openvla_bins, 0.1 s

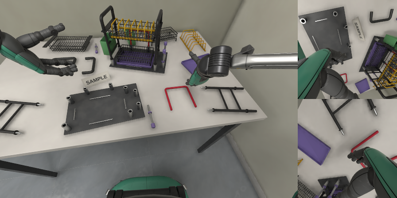R 189 -138 538, -19 -58 79, 31 72 61, 96, tips 15 -12 123, 21 106 124, 4 106 125, -13 107 122, -28 104 102. L -245 -149 368, 69 -44 58, 24 -61 -76, 96, tips 15 12 123, 21 -106 124, 4 -106 125, -13 -107 122, -28 -104 102. Base. Head -3 45. Camera 504, 1 -60 -80

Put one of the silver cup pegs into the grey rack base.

128 128 128 127 119 140 255 128 128 128 128 128 128 128 128 128 128 128 128 128 128 128 128 131 135 126 141 122 255 128 128 128 128 128 128 128 128 128 128 128 128 128 128 128 128 128 128 128 128
